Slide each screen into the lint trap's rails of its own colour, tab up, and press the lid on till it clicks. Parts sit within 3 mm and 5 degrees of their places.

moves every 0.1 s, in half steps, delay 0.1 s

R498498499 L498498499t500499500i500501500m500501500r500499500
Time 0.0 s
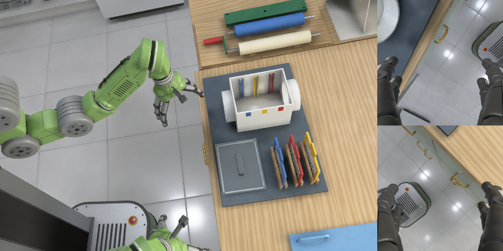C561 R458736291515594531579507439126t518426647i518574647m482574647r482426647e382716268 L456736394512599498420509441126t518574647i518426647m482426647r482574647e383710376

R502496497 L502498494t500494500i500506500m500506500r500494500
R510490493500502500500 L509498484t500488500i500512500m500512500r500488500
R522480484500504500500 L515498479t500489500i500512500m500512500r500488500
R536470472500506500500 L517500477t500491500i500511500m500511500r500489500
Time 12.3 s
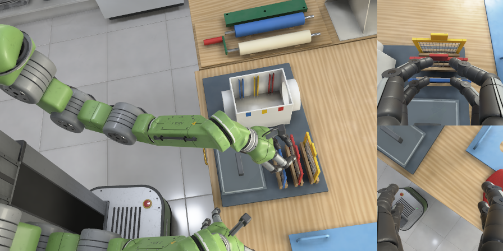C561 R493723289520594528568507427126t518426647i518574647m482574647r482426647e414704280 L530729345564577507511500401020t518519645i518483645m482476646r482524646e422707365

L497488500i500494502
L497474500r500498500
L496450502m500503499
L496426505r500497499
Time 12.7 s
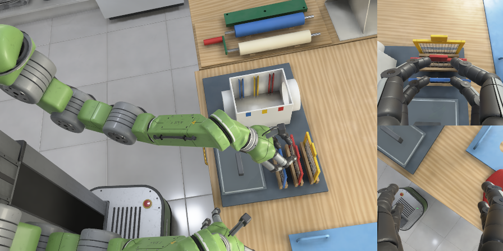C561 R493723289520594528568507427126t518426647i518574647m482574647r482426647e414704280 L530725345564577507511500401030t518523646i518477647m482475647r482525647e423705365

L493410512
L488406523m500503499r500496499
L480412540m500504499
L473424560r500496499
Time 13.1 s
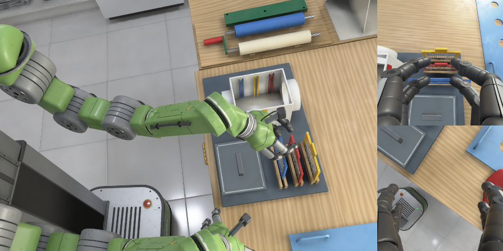C561 R493723289520594528568507427126t518426647i518574647m482574647r482426647e414704280 L529708347564576507511500401030t518523646i518477647m482475647r482525647e424697365

L469444576
L463464587
L460480595m500505499r500495499
Re503498500 L459492596e481520546
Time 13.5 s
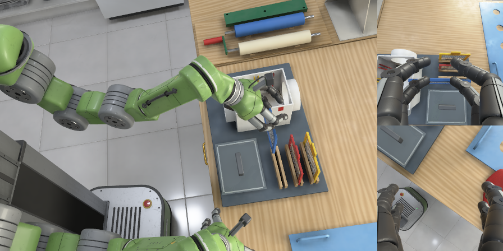C561 R493723289520594528568507427126t518426647i518574647m482574647r482426647e414704280 L522695365564576507511500401030t518523646i518477647m482476647r482525647e420695375

L460498595
L461500593
L463500587m500505499r500494498
L467502575
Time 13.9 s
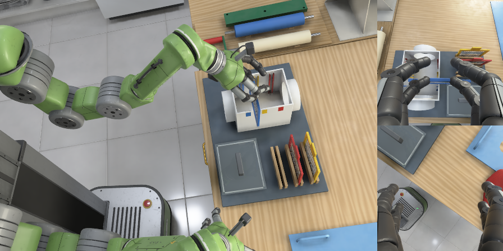C561 R493723289520594528568507427126t518426647i518574647m482574647r482426647e414704280 L514695383564576507511500401030t518523646i518477647m482476647r482524647e416698382

L475500554m500506499
L485498531500500500500
L492498514
hold
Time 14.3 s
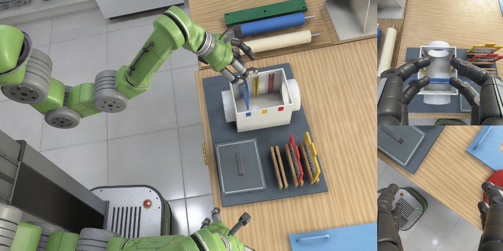C561 R493723289520594528568507427126t518426647i518574647m482574647r482426647e414704280 L509695395564576507510500401030t518523646i518477647m482475647r482524646e413700388

Lm500507498r500494499
hold
hold
Lm500507498
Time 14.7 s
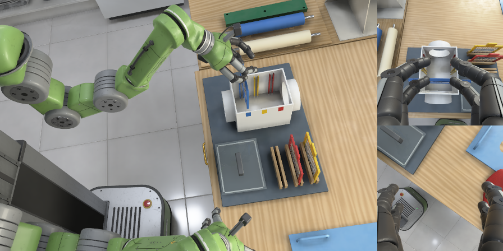C561 R493723289520594528568507427126t518426647i518574647m482574647r482426647e414704280 L509695396564576507511500401030t518523646i518477647m482476647r482524647e412700388

hold
L497502500r500493498
L497512500
L497522500m500507498
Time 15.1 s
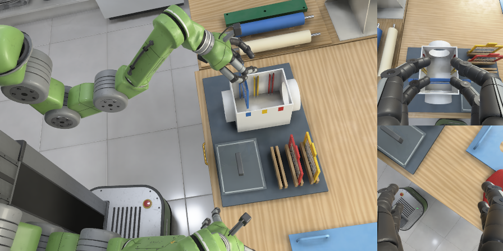C561 R493723289520594528568507427126t518426647i518574647m482574647r482426647e414704280 L509695396564576507511500401030t518523646i518477647m482476647r482524647e412700388

L497528500r500492498
L497532500
L497542500m500508498
L497552500
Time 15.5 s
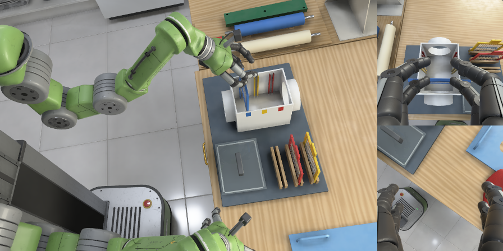C561 R493723289520594528568507427126t518426647i518574647m482574647r482426647e414704280 L509701396564576507511500401030t518523646i518477647m482476647r482524647e410704388

L500574500
L500586500
L497580500r500491498
L496564499
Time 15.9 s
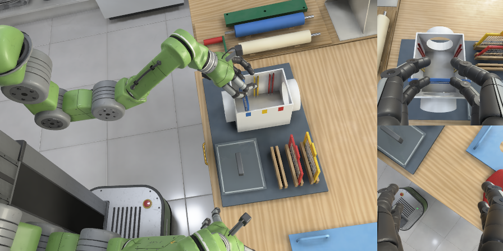C561 R493723289520594528568507427126t518426647i518574647m482574647r482426647e414704280 L509717396564577507511500401030t518523646i518477647m482476647r482524647e406713388

L497544498
L498526499t500504500i500495500m500504498r500496498
Lt500510500i500490500m500498499r500503499
Lm500497499r500505499
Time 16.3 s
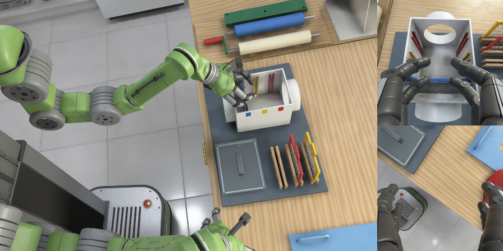C561 R493723289520594528568507427126t518426647i518574647m482574647r482426647e414704280 L509728396564576507511500401035t518526646i518475647m482475646r482524646e402718388

Lm500496499r500506499
Lm500495500r500507500
Lm500495501r500505501
Lm500496501
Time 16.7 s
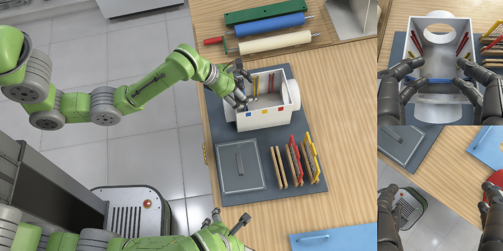C561 R493723289520594528568507427126t518426647i518574647m482574647r482426647e414704280 L509728396564576507511500401049t518533646i518468647m482471646r482529645e402718388

Lr500502501
hold
hold
L497486500
L498468499
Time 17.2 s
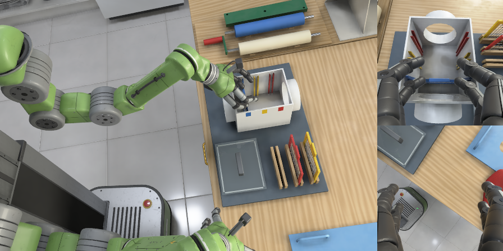C561 R493723289520594528568507427126t518426647i518574647m482574647r482426647e414704280 L509727396564577507511500401050t518533646i518467647m482467647r482533647e402718388

L500440497
L503424490i500501500m500501500r500499500
L524444458t500496500i500506499m500506499r500494499
L547478423t500499500i500501500m500501500r500499500
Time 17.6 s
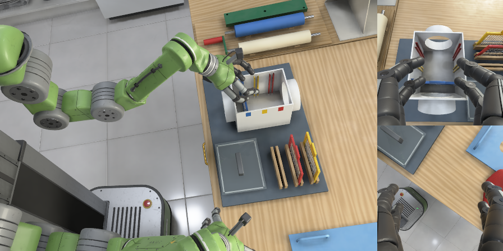C561 R493723289520594528568507427126t518426647i518574647m482574647r482426647e414704280 L510715394564576507511500401049t518533646i518468647m482468646r482533647e406712387

L559496407i500499500m500499500
L560498405
L557498405
L555498404
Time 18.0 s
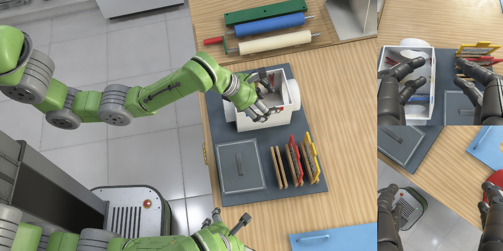C561 R493723289520594528568507427126t518426647i518574647m482574647r482426647e414704280 L523714374563577507511500401048t518532646i518468647m482468646r482532647e416706380

L557498405
L556500407
L550514418
L540528432
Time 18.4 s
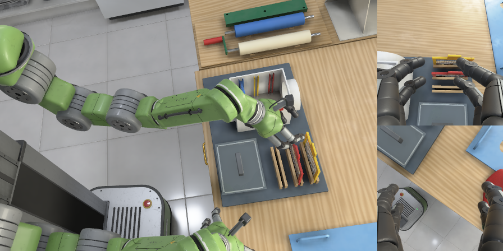C561 R493723289521594528568507427126t518426647i518574647m482574647r482426647e414704280 L536714354563577507511500401048t518532646i518468647m482468646r482532647e427697369

L523534462
L507530488
L498518499
hold
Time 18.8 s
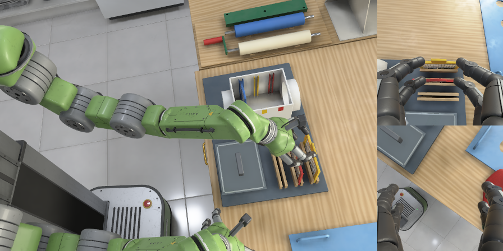C561 R493723289520594528568507427126t518426647i518574647m482574647r482426647e414704280 L541721346564577507511500401048t518532646i518468647m482468646r482532647e431696365

hold
hold
hold
hold
L498498503
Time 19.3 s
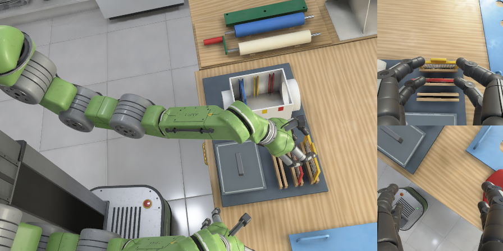C561 R493723289520594528568507427126t518426647i518574647m482574647r482426647e414704280 L541721346564576507511500401048t518532646i518468647m482468646r482532647e430697365

L498498503
hold
hold
L499506504
L501514506
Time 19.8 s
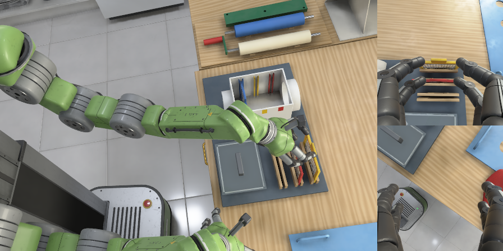C561 R493723289520594528568507427126t518426647i518574647m482574647r482426647e414704280 L541721346564576507511500401048t518532646i518468647m482468646r482532647e430697365

L501524506
L499530504t500497500i500503500m500502500r500497500
L498526503i500505499m500505499r500495499
L496518502t500490498i500515497m500514497r500485497
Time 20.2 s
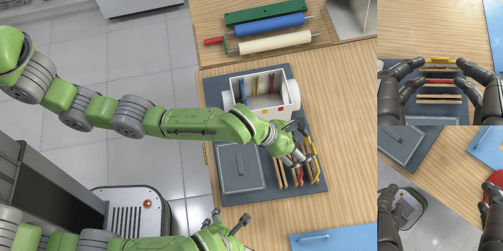C561 R493723289520594528568507427126t518426647i518574647m482574647r482426647e414704280 L542727347564577507511500401045t518531646i518469647m482469646r482531647e430700365

L496508502t500499500i500502500m500501500r500498500
Li500497501r500503501
Lm500495502r500506501
Lt500499501i500499501m500499501r500500501
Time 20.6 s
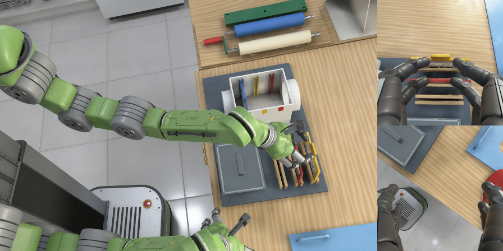C561 R493723289520594528568507427126t518426647i518574647m482574647r482426647e414704280 L542729347564576507511500401039t518528646i518473646m482472646r482527646e430700366

Lt500492499i500511498m500511498r500488498
Lt500498500i500502500m500502500r500498500e511514498
Lt500498499i500503499m500503499r500497499e511514498
Lt500490497i500513496m500515496r500485495
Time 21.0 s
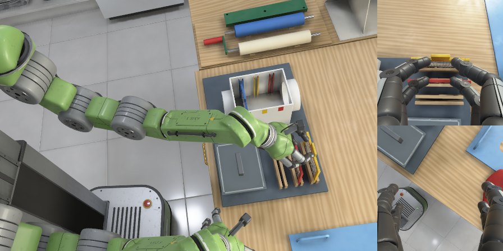C561 R493723289520594528568507427126t518426647i518574647m482574647r482426647e414704280 L542729347564576507511500401030t518524646i518478646m482475646r482524646e430701365

Lt500482493i500525490m500526490r500473489
hold
Lt500509504i500488505m500501501r500501501
L497492500t500514506i500480508
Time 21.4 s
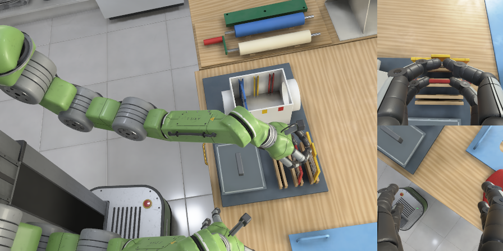C561 R493723289520594528568507427126t518426647i518574647m482574647r482426647e414704280 L542729347564576507511500401000t518509641i518497639m482476646r482522646e430702365

L497482500
L497462500
Re503498500 L496438502m500503500e515472496
L498416503r500498500
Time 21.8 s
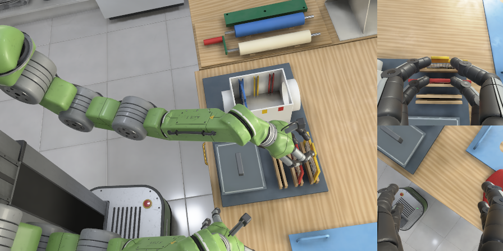C561 R493723289520594528568507427126t518426647i518574647m482574647r482426647e414704280 L542725347564576507511500401029t518523647i518478646m482475647r482525647e431700365

L496404505
L495402521m500503499r500497500
L491410543m500503499
L487430565m500504499r500496499
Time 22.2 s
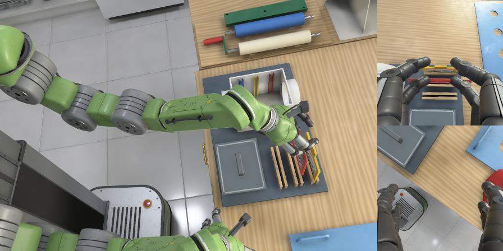C561 R493723289520594528568507427126t518426647i518574647m482574647r482426647e414704280 L541706349564576507511500401030t518523647i518477647m482476647r482525647e433690365

L485456585
L482480599r500495499
L482492603m500504499r500495499
L482498603r500495498
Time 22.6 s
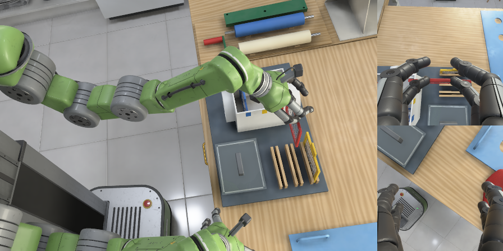C561 R493723289520594528568507427126t518426647i518574647m482574647r482426647e414704280 L539695366564576507511500401031t518523647i518477647m482476647r482525647e433687374

L483500601
L484498597m500504498r500495498
L483498587m500505498
L486500569r500495499
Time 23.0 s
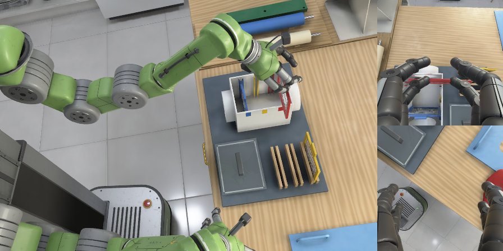C561 R493723289520594528568507427126t518426647i518574647m482574647r482426647e414704280 L535695390564576507510500401031t518523647i518477647m482476647r482524647e429690387

L490500545
L493498522r500494499
L497496508
Lm500506499
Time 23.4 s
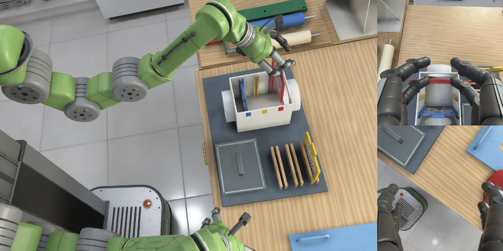C561 R493723289520594528568507427126t518426647i518574647m482574647r482426647e414704280 L533695399564576506510500401031t518523647i518477647m482476646r482524647e429691390

hold
hold
Lr500493498
hold
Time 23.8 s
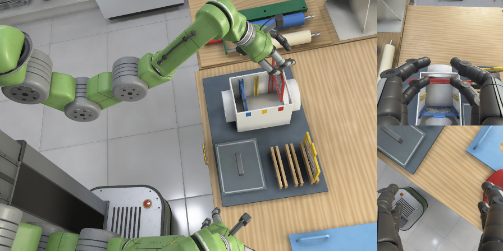C561 R493723289520594528568507427126t518426647i518574647m482574647r482426647e414704280 L533695399564576507511500401031t518523647i518477647m482476647r482524647e429690390

hold
L497498498m500507498
hold
hold
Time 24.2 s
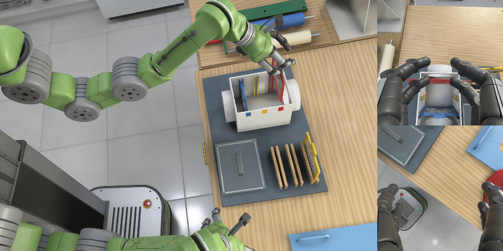C561 R493723289520594528568507427126t518426647i518574647m482574647r482426647e414704280 L533695399564576507511500401031t518523647i518477647m482476647r482524647e429690390

hold
L497508500m500508498r500493498
L497520500
L497528500
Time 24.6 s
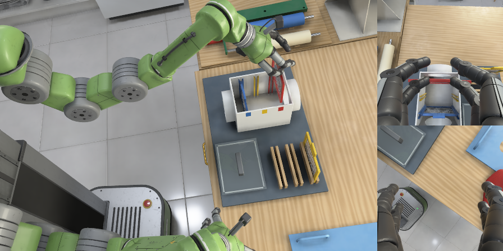C561 R493723289520594528568507427126t518426647i518574647m482574647r482426647e414704280 L533697399564576507511500401031t518523647i518477647m482476647r482524647e429691390

L497532500500498500500
L497538500r500492498
L497550500
L497570500
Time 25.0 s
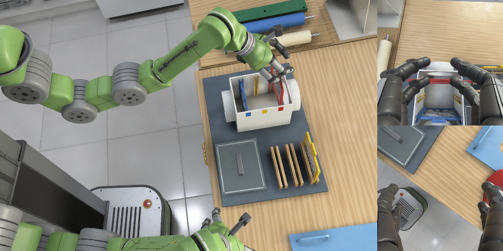C561 R493723289520594528568507427126t518426647i518574647m482574647r482426647e414704280 L533705399564577507512500401031t518523647i518477647m482476647r482524647e427696390

L497586500m500509498
L497582500
L497566500
L497546500
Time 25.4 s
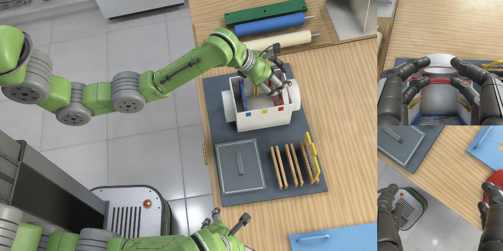C561 R493723289520594528568507427126t518426647i518574647m482574647r482426647e414704280 L533722399564577507511500401031t518523647i518477647m482476647r482524647e423705389

L497528500t500503500i500497500m500506498r500495498
L497512500t500508500i500491500m500499498r500501499
Lt500509500i500491500m500496499r500504499
Lm500495499r500505499
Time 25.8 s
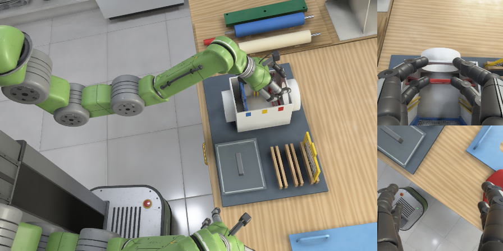C561 R493723289520594528568507427126t518426647i518574647m482574647r482426647e414704280 L533728399564577507512500401044t518530647i518470647m482475646r482526646e422709389

Lm500494500r500505500
Lm500494501r500505501
Lr500504501
hold
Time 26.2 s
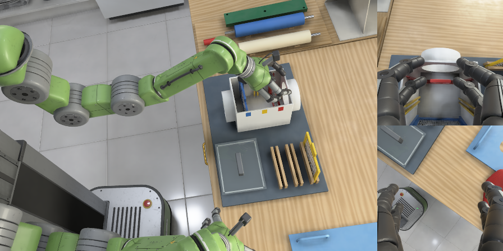C561 R493723289520594528568507427126t518426647i518574647m482574647r482426647e414704280 L533728399564577507512500401049t518533647i518467647m482469646r482531646e422709389

hold
L498486499
L498468499
L497438500
L497416498
